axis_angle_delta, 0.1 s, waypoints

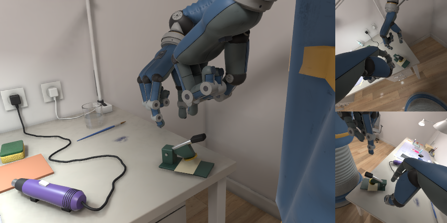R 624 -102 126, -20 0 -98, -12 99 2, 44, tips 26 27 197, 26 123 198, 11 70 120, -18 65 106. L 361 -24 216, -14 -1 -99, -99 -8 14, 0, tips 56 -124 151, 50 -176 193, 9 -64 103, -18 -60 95. Camera 46 350 399, 75 -57 -33, -62 -78 -5

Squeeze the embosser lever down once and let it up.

done
